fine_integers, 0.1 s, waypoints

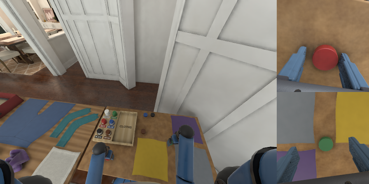R 337 -286 118, 0 0 -100, 0 100 0, 94. L 292 224 15, 0 0 -100, 17 98 0, 62. Base. Camera 132 -3 875, 71 -3 -71, -4 -100 0
33718,-28551,11795,-5,31414,-3,9400,29166,22399,1504,-2756,-31263,66,6213,0,0,0

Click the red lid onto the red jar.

33666,-28585,11710,-1,31421,18,9400,29168,22403,1480,-2834,-31281,-3,2213,-28,-23,0
